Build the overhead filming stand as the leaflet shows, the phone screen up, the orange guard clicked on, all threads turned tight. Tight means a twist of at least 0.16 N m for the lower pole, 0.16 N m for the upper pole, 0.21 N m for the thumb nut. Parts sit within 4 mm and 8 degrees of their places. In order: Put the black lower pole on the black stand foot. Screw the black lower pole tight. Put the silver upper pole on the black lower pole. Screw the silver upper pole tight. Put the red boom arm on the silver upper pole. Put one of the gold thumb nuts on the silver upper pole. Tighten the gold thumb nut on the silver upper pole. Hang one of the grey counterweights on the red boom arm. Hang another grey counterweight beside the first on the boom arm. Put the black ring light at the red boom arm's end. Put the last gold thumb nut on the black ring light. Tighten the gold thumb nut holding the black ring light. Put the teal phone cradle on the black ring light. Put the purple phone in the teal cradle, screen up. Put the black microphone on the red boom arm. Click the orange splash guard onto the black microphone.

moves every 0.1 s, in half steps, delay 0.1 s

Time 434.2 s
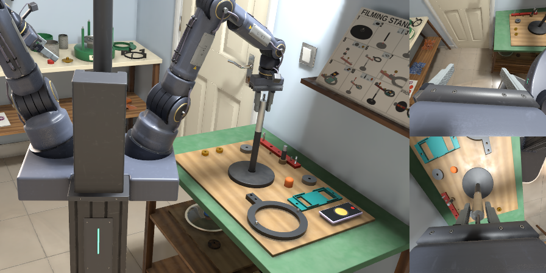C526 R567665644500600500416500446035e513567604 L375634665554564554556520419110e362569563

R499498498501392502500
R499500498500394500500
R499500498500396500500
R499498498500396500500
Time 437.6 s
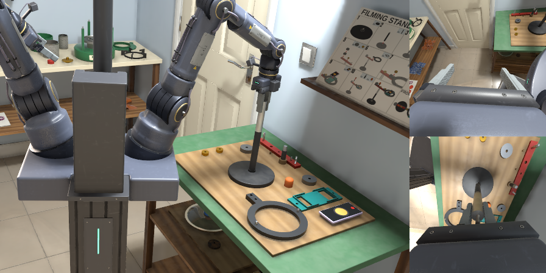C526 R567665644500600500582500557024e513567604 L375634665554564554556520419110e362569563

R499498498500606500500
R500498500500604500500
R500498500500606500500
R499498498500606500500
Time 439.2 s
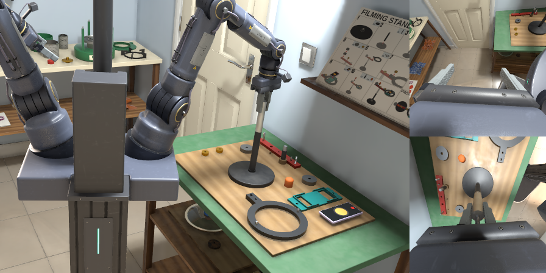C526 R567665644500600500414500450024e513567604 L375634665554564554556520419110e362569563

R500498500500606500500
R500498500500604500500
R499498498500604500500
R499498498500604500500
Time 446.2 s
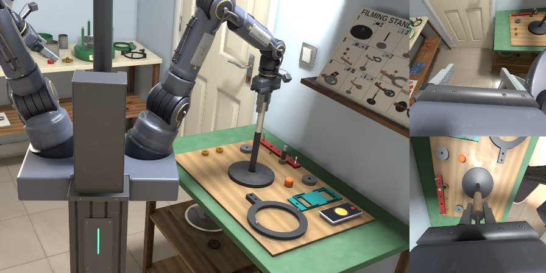C526 R567665644500600500415500447024e513567604 L375634665554564554556520419110e362569563

R499498498502566499500
R499498498500550500500
R499498498500536500500
R500498500500522500500
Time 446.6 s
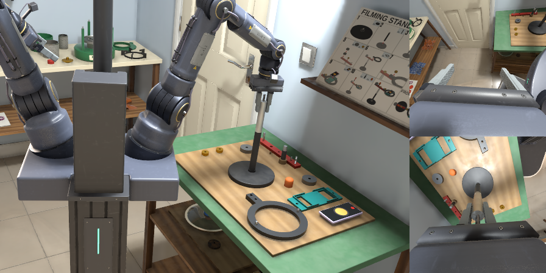C526 R567665644500600500401500488024e513567604 L375634665554564554556520419110e362569563

hold
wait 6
R502498499500504500512
hold
hold
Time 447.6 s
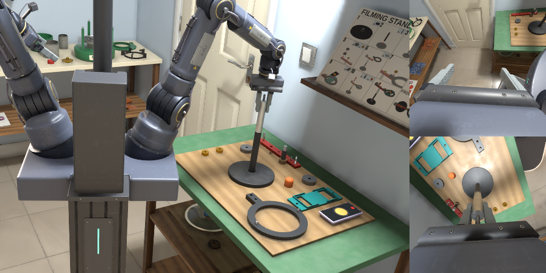C526 R567665645500600500400500494024e513567604 L375634665554564554556520419110e362569563

hold
hold
hold
R497500499500500500500
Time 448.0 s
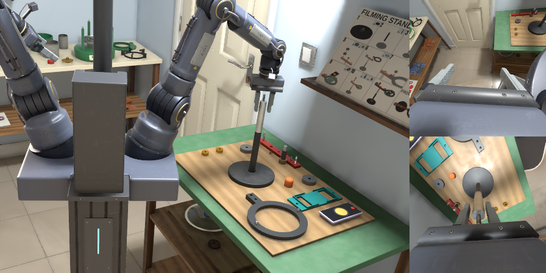C526 R567665645500600500400500496036e513567604 L375634665554564554556520419110e362569563

hold
R499498498
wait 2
R499470498
R501442502502500499507
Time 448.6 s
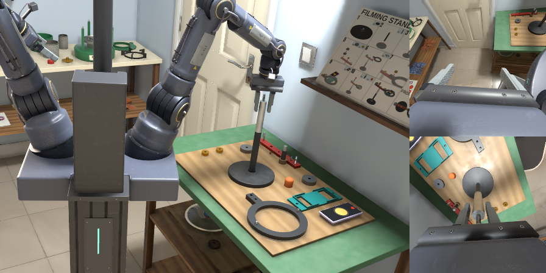C526 R567663645500600500400500495036e512567603 L375634665554564554556520419110e362569563

R506434521504496494500
R514448548504492488500
R525478574506490483500
R534514592510486481500
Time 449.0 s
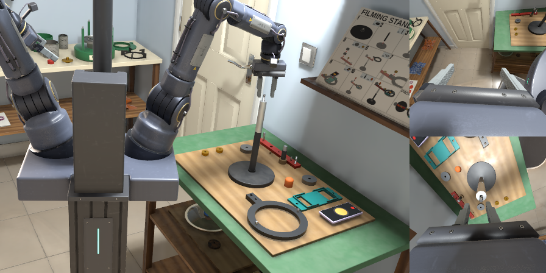C526 R571652654508600504401508491043e512567602 L375634665554564554556520419110e362569563

R539536594512484481500
R541546589512484481500
R544554580511484483500
R548562572510482486500e539532565
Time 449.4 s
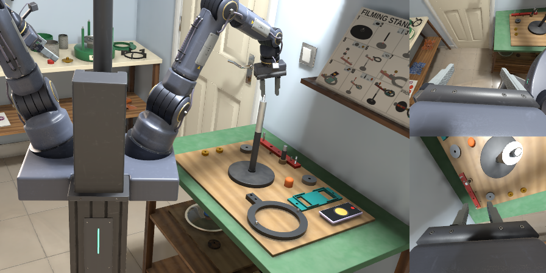C526 R579662674520597513405522480043e518571616 L375634665554564554556520419110e362569563

R551568564508482488500e546540562
R555574557505482492500
R553580546503482497500
R550582537500482500500
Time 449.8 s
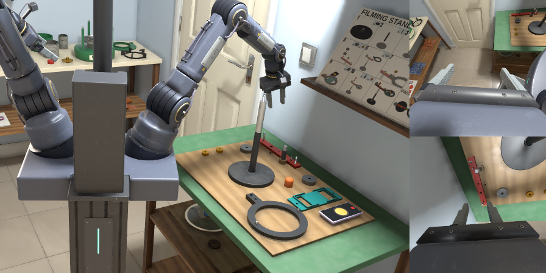C526 R591678688523595520410528468043e528581630 L375634665554564554556520419110e362569563

R548590531497484503500
R543594525492486507500
R535596515488488513500
R526600507485488516500
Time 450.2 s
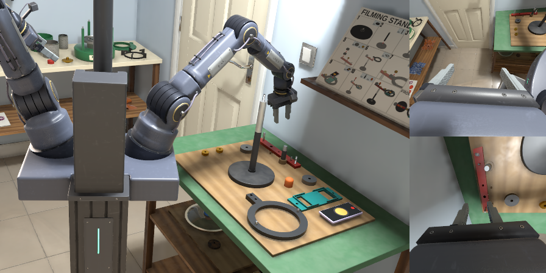C526 R600699694515598516412520457043e541600642 L375634665554564554556520419110e362569563

R513596501483490517500
R504588494482494515500
R499572492483496513500
R497552492488496509500
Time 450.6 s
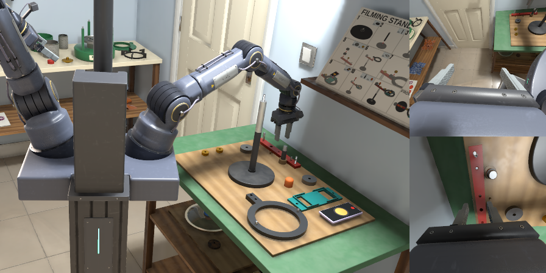C526 R602718694502600503413503450043e548621649 L375634665554564554556520419110e362569563

R496526495493498505500
hold
hold
R497498499
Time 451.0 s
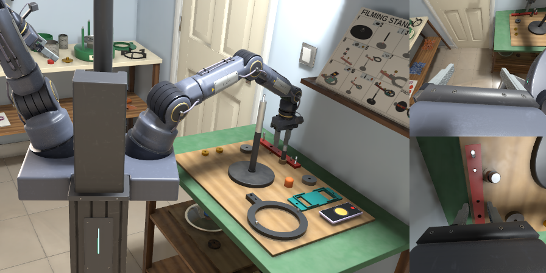C526 R602722693500600500414500449043e548625651 L375634665554564554556520419110e362569563

hold
hold
R500514494
R503530490503498501500
R502536493
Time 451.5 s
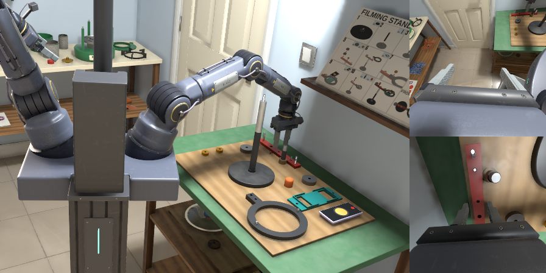C526 R602725693500600500414500449043e549627650 L375634665554564554556520419110e362569563

R500532496
R499524496
R499512498
R499504498
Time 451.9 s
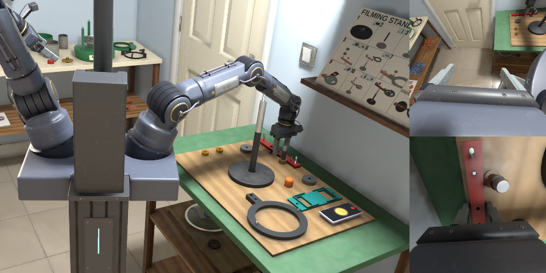C526 R602731692499600500414500449043e550632651 L375634665554564554556520419110e362569563

hold
R499498498500500500460
R497498499500500500460
R497498499500500500460
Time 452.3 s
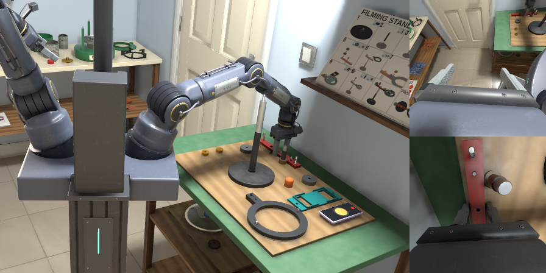C526 R602732692499600500414500449043e550632651 L375634665554564554556520419110e362569563

hold
R499498498499500498468
hold
hold
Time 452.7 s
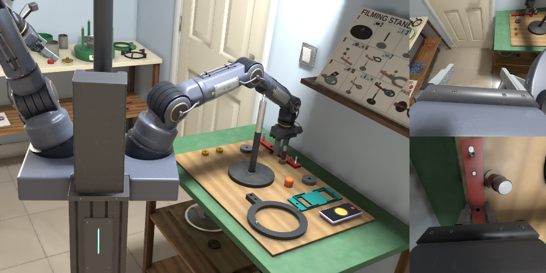C526 R602732692500600500414500449031e550632651 L375634665554564554556520419110e362569563

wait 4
R499476498
R499452498
R497424499502500499500e496446484
R497406497504496499500
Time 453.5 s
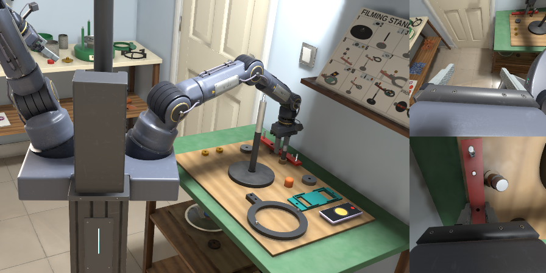C526 R602726692500600500414500449031e549625649 L375634665554565554556520419110e362569563

R496400500508486493500
R491402505510474488500
R487406505511470483500
R482408504511470483500
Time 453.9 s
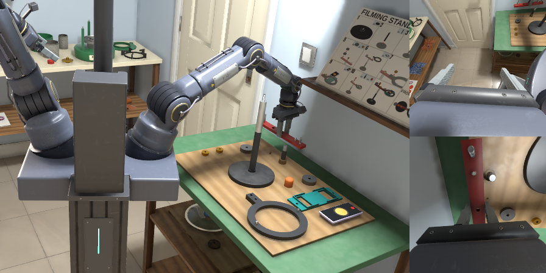C526 R601702693508599508424512436031e544606643 L375634665554564554556520419110e362569563

R482410502507468485500
R482412502507466485500
R481420501505466485500
R482420498503466484500
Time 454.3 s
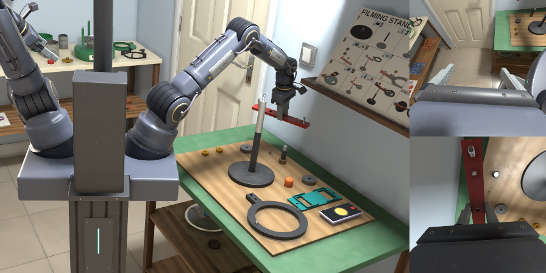C526 R597686694516597516442522421031e537591635 L375634665554565554556520419110e362569563

R482422496499466485500
R479428495497468486500
R480430492497466486500
R480432492495466487500
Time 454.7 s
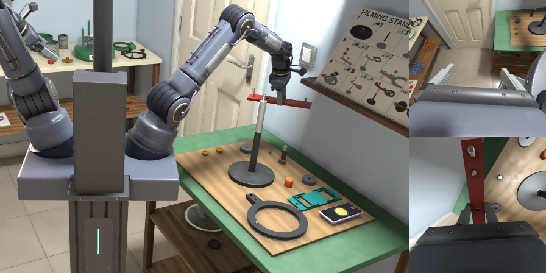C526 R593670694522595520467527409031e530582628 L375634665554564554556520419110e362569563

R481434488493466488500
R480438486492466490500
R479440484492466490500
R480444482490466491500
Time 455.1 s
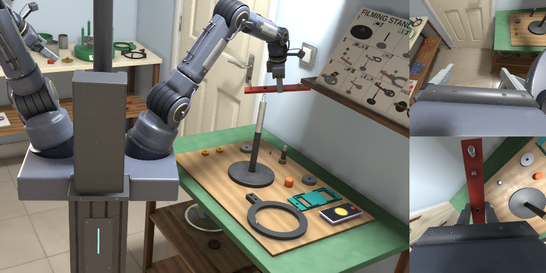C526 R589655691526594522499523403031e525576621 L375634665554564554556520419110e362569563

R479444478489466493500
R478444474489466493500
R478450470489466493500
R479452465487464494500
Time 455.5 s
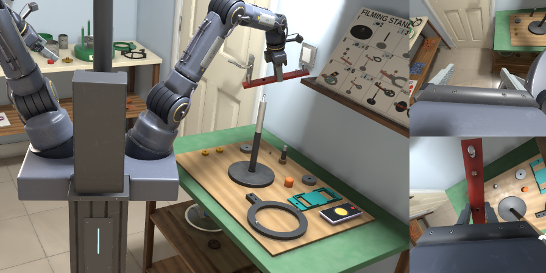C526 R585645686526594521523515404031e521572614 L375634665554564554556520419110e362569563

R480456463486466497500
R478460459487466499500
R479466454487466499500
R481470447487466500500
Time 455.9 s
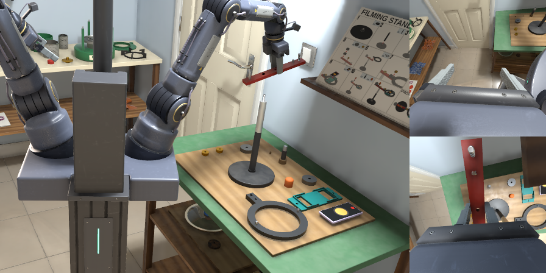C526 R581636678523596518548505412031e516569608 L375634665554564554556520419110e362569563

R484478444486466503500
R486484443486466503500
R487492441486466503500
R489500440487466505500
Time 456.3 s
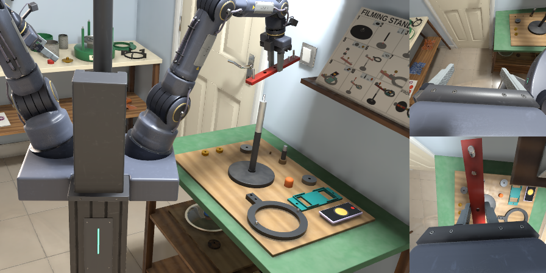C526 R577632666518598513569497428031e512567603 L375634665554564554556520419110e362569563

R492506439486466507500
R495512440486466507500
R496520444488466509500
R495526446489468510500
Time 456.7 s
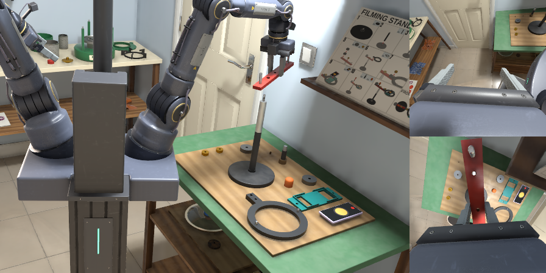C526 R576635652509599506588495452031e510566601 L375634665554564554556520419110e362569563

R496530455489468510500
R500534464491470510500
R498532477492478507500
R498522490495486504500
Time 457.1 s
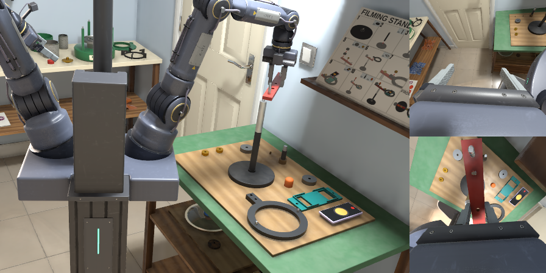C526 R576642644501600501596499471031e511567602 L375634665554564554556520419110e362569563

R499510496497492503500
hold
hold
hold
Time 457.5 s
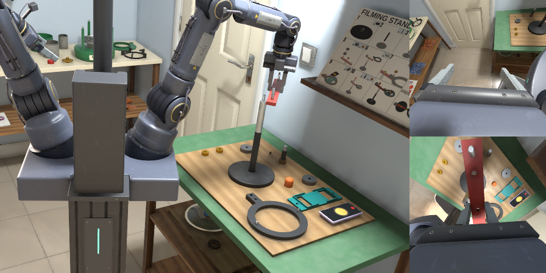C526 R576645644499600499597500476031e512567603 L375634665554564554556520419110e362569563

hold
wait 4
R489500500
R480502503502500499500
R472502506
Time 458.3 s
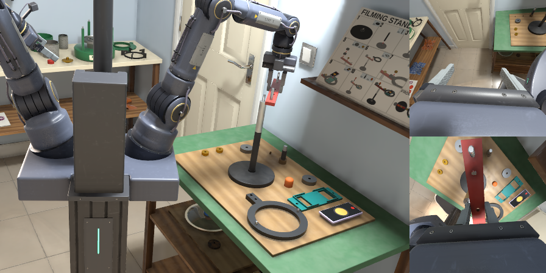C526 R574645644500600499597500476031e511567602 L375634665554564554556520419110e362569563

R468502505
R470502505
R475502503
R488502502
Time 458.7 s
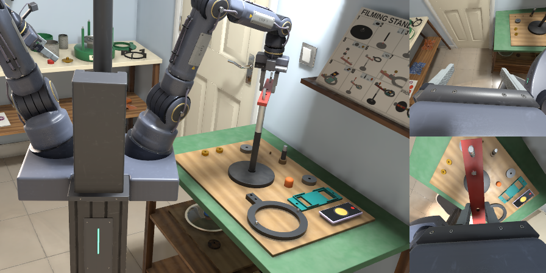C526 R567646645500600500597500476031e509566599 L375634665554564554556520419110e362569563

R496504500502500499500
R499506498
R499506498
R500506500
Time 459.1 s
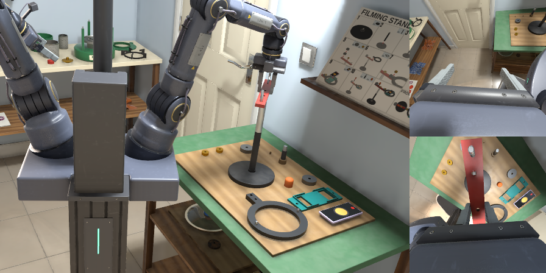C526 R567648646500600500597500476031e509566599 L375634665554564554556520419110e362569563

R499504498
R499502498
hold
hold
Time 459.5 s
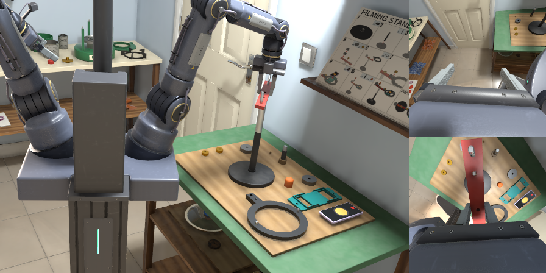C526 R567649646500600500597500476031e509566600 L375634665554564554556520419110e362569563

hold
R497508499
R497518499
R499518498
R499514498
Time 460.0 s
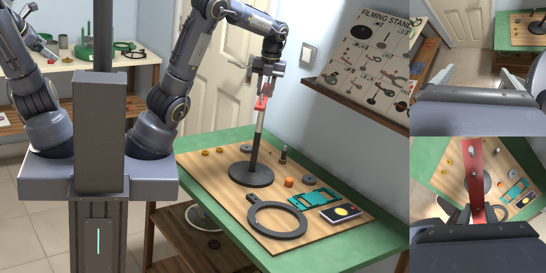C526 R567652646500600500597500476031e510566600 L375634665554564554556520419110e362569563

R499510498
R499506498
R499502498
hold
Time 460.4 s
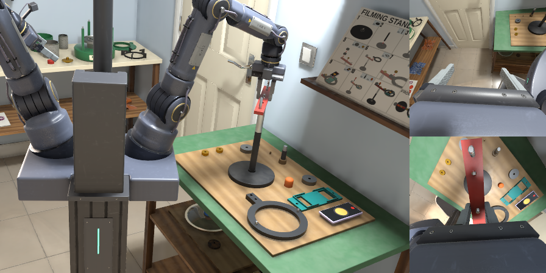C526 R567654646500600500597500476031e510566601 L375634665554564554556520419110e362569563

hold
R499498498500500500512
hold
hold
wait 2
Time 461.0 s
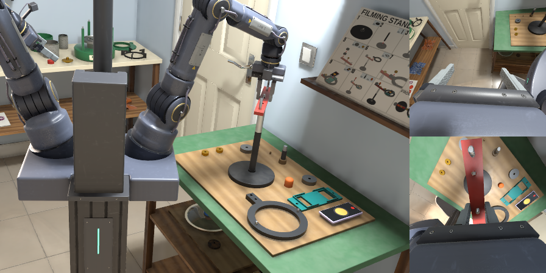C526 R567654645500600500597500476043e510566601 L375634665554564554556520419110e362569563

hold
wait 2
R496472501501496497503
R490446508504492492500
R468442529508484486500
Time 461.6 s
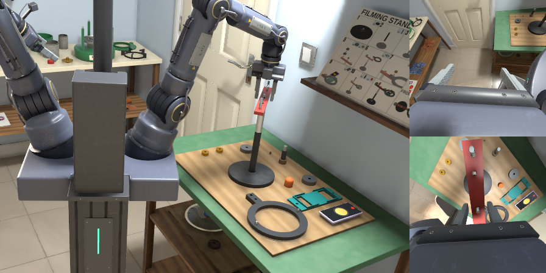C526 R567650646502600501597499478043e508565598 L375634665554564554556520419110e362569563

R447458552511476483500e461492463
R433486567512472481500
R434514571508472482500
R442540573505470485500
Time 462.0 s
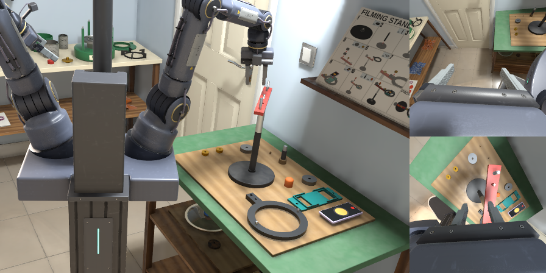C526 R555644658514599510599487495046e502564592 L375634665554564554556520419110e362569563

R450560567504468488500
R456576559502468493500
R462584552499468496500
R463590545496466500500
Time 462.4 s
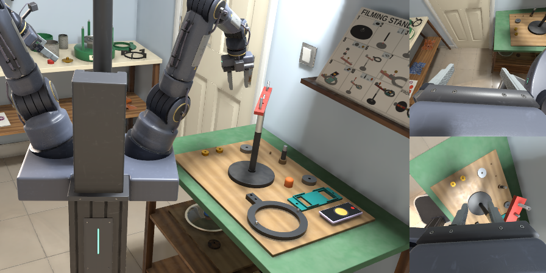C526 R543661674518597516595479522046e510566600 L375634665554564554556520419110e362569563

R465590538495466504500
R464594530491466505500
R465596521489466506500
R464596511489466506500
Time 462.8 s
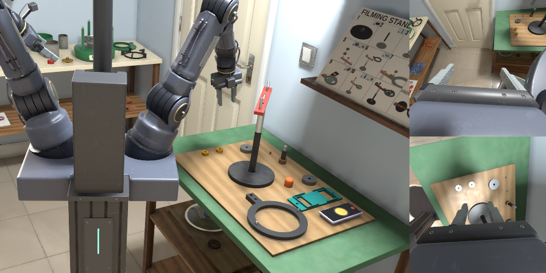C526 R536679680512598513588483544046e520572616 L375634665554564554556520419110e362569563

R461598504490466508500
R460598496490466508500
R464598488489468506500e538552567
R467596485489470504500e535556566
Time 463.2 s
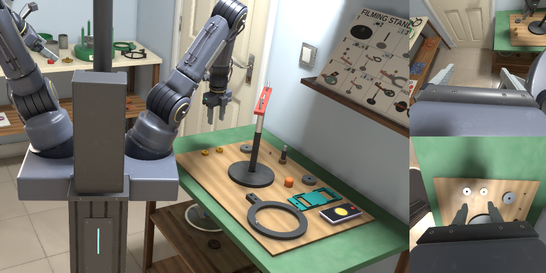C526 R527704680503600506573493568046e529582631 L375634665554564554556520419110e362569563

R473586484491474503500
R483570487492478503500
R490552491494484502500
R496526495498492501500
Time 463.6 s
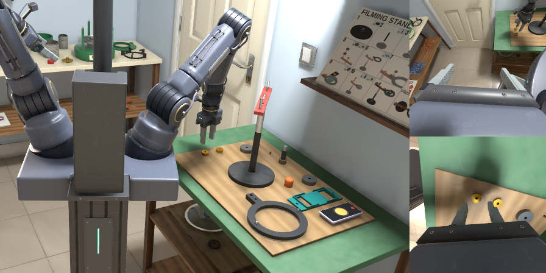C526 R523719678501600500561499579046e533593643 L375634665554564554556520419110e362569563

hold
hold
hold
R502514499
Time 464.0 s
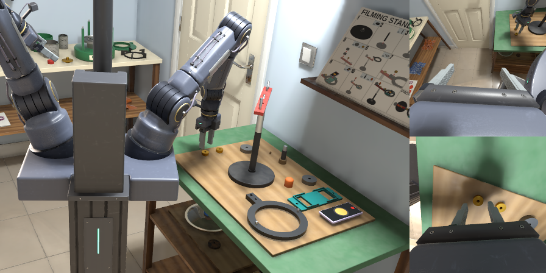C526 R523722678501600500559500581046e533593644 L375634665554564554556520419110e362569563

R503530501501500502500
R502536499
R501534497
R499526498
